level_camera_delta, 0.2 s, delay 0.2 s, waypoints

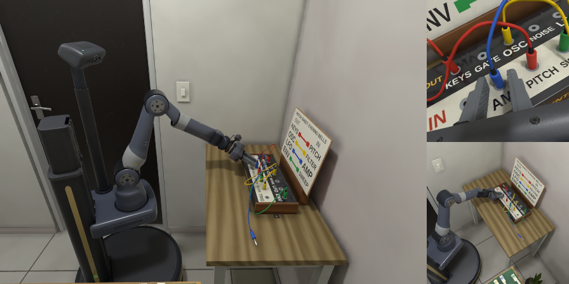R 219 614 985, 85 46 -24, -27 0 -96, 27. Base. Camera 696, 1 46 89, 100 -3 0

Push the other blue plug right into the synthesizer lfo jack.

R438455481527521498500 B500500500
